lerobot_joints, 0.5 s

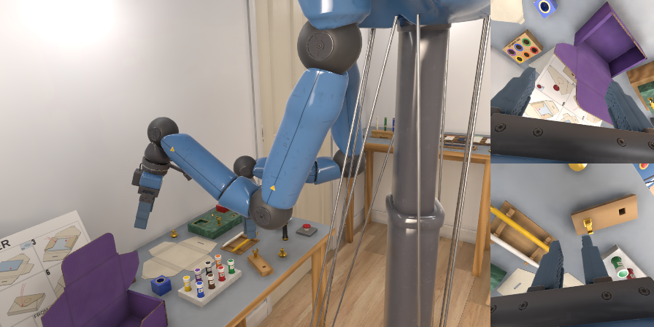R joints -12 -14 111 0 -97 -18, 345 -161 99, 0 0 -100, -49 87 -1, 28. L joints -15 16 110 -11 -109 28, 549 129 289, 32 10 -94, -30 95 0, 94. Torso joints 817. Base. Camera 63 971 697, 23 -93 -30, -97 -22 -7
{"right_j1.pos": -11.9, "right_j2.pos": -13.6, "right_j3.pos": 110.7, "right_j4.pos": -0.3, "right_j5.pos": -96.9, "right_j6.pos": -17.7, "right_grip.pos": 29, "left_j1.pos": -15.4, "left_j2.pos": 15.6, "left_j3.pos": 110.5, "left_j4.pos": -11.3, "left_j5.pos": -109.0, "left_j6.pos": 27.8, "left_grip.pos": 100, "t1.pos": 817.3, "forward.pos": 0.0, "left.pos": 0.0, "turn_left.pos": 0.0}

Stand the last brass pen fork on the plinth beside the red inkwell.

{"right_j1.pos": -16.9, "right_j2.pos": -15.6, "right_j3.pos": 109.8, "right_j4.pos": 0.1, "right_j5.pos": -94.1, "right_j6.pos": -19.1, "right_grip.pos": 29, "left_j1.pos": -15.4, "left_j2.pos": 15.6, "left_j3.pos": 110.6, "left_j4.pos": -11.2, "left_j5.pos": -109.1, "left_j6.pos": 27.8, "left_grip.pos": 100, "t1.pos": 817.3, "forward.pos": -0.1, "left.pos": 0.1, "turn_left.pos": 0.0}
